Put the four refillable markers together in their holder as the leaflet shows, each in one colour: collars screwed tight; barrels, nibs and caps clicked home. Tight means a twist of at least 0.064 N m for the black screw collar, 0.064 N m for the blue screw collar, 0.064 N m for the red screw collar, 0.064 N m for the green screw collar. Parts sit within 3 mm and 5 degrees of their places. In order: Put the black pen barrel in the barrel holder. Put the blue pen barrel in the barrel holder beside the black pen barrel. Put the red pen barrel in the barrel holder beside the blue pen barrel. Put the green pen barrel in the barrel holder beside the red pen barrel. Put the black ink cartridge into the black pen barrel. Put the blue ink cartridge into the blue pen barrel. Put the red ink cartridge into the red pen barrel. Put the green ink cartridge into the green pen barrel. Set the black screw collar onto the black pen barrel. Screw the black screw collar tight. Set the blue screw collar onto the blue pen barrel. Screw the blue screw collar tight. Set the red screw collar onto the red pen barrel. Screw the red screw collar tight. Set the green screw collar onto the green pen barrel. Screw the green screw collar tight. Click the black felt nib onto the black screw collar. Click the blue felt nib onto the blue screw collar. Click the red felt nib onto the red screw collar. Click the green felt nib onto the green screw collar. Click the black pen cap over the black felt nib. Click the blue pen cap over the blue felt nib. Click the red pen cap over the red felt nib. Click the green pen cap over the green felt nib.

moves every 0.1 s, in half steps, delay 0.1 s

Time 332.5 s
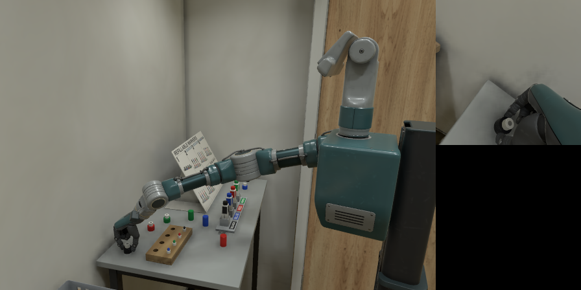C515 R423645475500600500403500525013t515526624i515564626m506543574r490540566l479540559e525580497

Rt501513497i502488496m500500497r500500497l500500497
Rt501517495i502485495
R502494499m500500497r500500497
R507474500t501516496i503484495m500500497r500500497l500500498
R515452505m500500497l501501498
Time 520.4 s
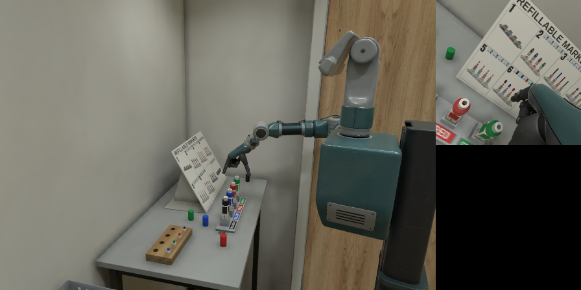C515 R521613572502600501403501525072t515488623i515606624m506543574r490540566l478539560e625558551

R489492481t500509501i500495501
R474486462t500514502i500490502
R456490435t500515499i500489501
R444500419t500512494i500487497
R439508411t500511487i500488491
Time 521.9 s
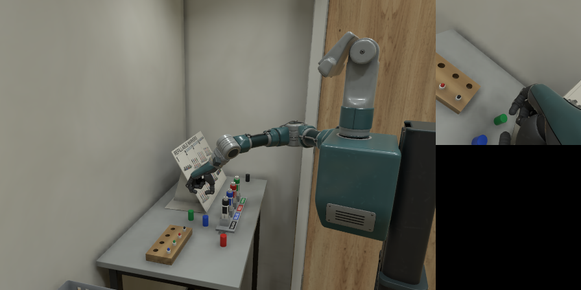C515 R479618512501600501403500525016t517525606i517567608m506543574r490540566l478539560e576565550

R442530416t500502500i501497499m500500499r500500499l501500499
R452552429i500499500m500501500r500500501l501500500
R465570446t500502500i500498500r500501500
R481570469i499501500m500500501r500500501e473536479
R493556485i500501500e491526489
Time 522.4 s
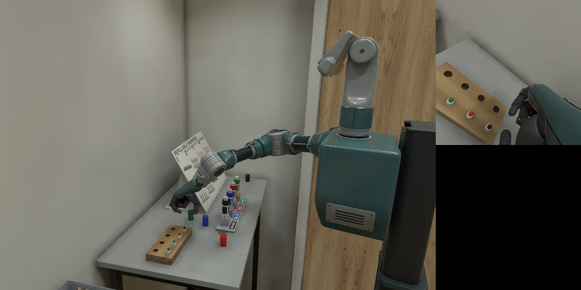C515 R469631499501600501403501525013t517527606i517566608m506544574r490540566l479539560e560573541

R500530496499500503500e500516496
R502512496
hold
hold
R499510498
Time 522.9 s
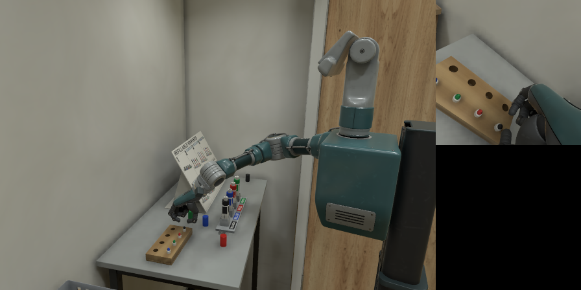C515 R469635498500600500403500525013t517528606i517567608m506543574r490540567l479539560e560575541

R499522498
R502530499
R502526496
R502514496
R501504497500500500500
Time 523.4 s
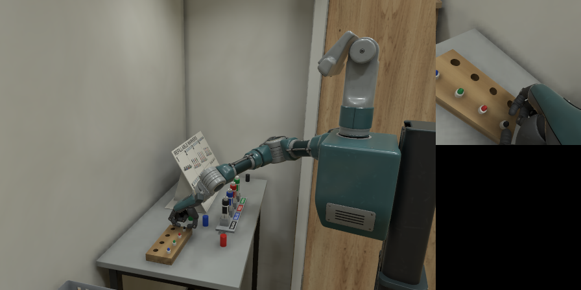C515 R469641498500600500403500525013t517528606i517567608m506543574r490540567l479539560e560578540

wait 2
R501498497t500502500i500497500
Rt500505500i500495500
hold
Ri501495500
Ri501495500
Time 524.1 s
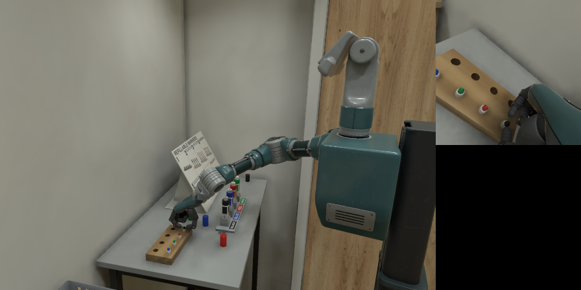C515 R469641498500600500403500525006t517532606i518563608m506543574r490540567l479539560e560578540

Rt501501500i501495500
Rt500502500i500495500
Rt500503500i500495500
Rt500503500i500495500
Rt500503500i501495499
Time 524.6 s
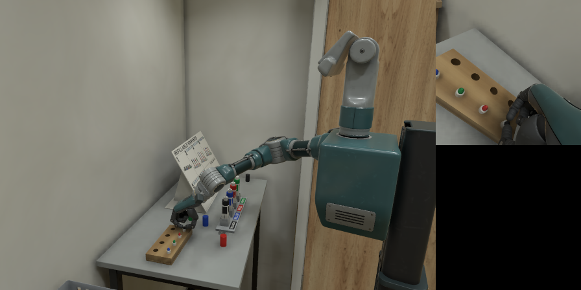C515 R469641498500600500403500525000t517535606i519555608m506543574r490540567l479539560e560578540

Rt500499500i500499499
Rt501501499i501497498m500500499r500500499l500500499
R501496497t501503498i501496498m500500497r500500497l500500498
R502474499l500500497
R508450502t500505498i500496498m500500497r500500497
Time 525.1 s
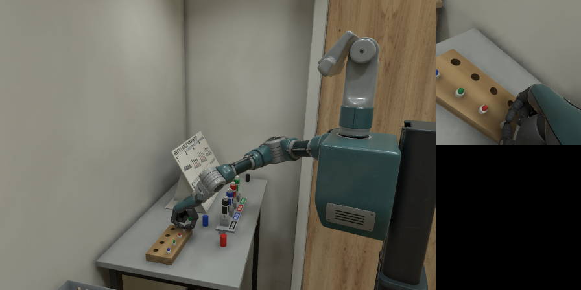C515 R469640498500600500403500525000t518535606i519554608m506543572r490540564l479539558e561577540

R535436516t500506497i500495497m500500497r500500497l501500497e533464527
R565436530i501494497m500500497r500500497e562460540
R582436539t501507496m500500497r500500497l501501498e580460543
R585438540499500498500t501508496i502493496m500500497r500500497l500501498e587464539
R584438538e591460534
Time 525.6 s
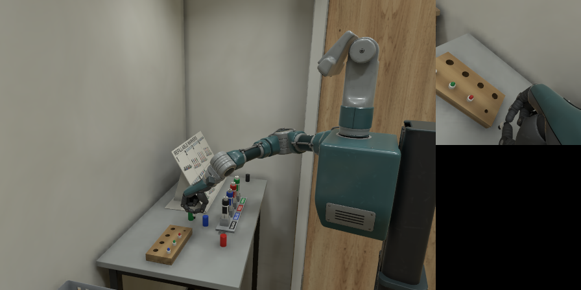C515 R482625505499600500403499525000t518535606i519554609m506543568r490540560l479539555e576568549

R582438539i501492495m500500497r500501498l500501498
R582440539
R578446537
R562466528m500501498r500501498l500501499
R544488518
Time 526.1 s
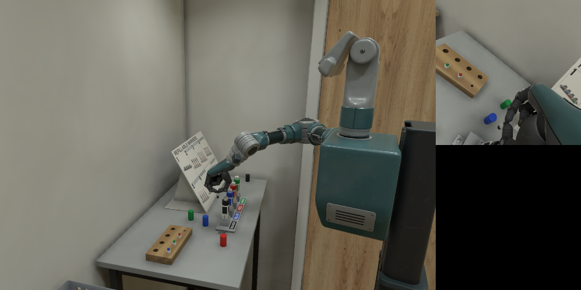C515 R503610516500600500403500525000t517536606i520554609m506543564r490541558l479541552e599560554

R521500508
Rm500501499r499501499l500501499
hold
hold
hold
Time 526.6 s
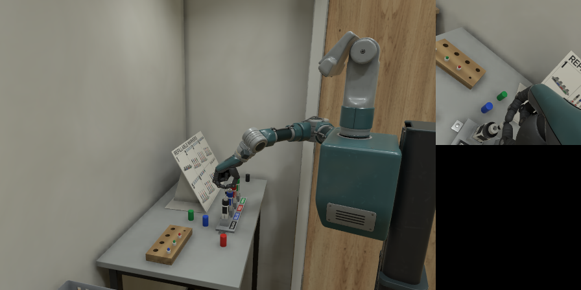C515 R507610518500600500403500525000t517536606i520554609m506545562r490542556l478542551e603560554

R501502495504500502500
R501506495506500506500
R503508493505500509500
R503508493505500509500
R501508495
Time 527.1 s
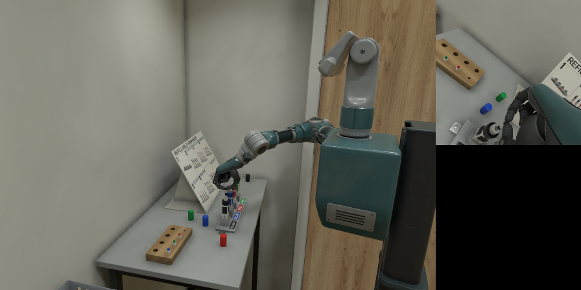C515 R507612517495600504403494525000t517536606i520554609m506545562r490542556l478542551e604561554

R500510496502500503500
R499512498
R501510497
R501506497
hold
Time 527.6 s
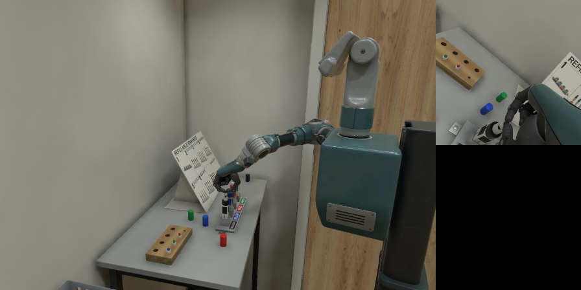C515 R507614517494600504403493525000t517536606i520554609m506545562r490542556l478542551e604563554

hold
hold
R502506499
R500514500
R500518500
R498518501t502507497r500501500
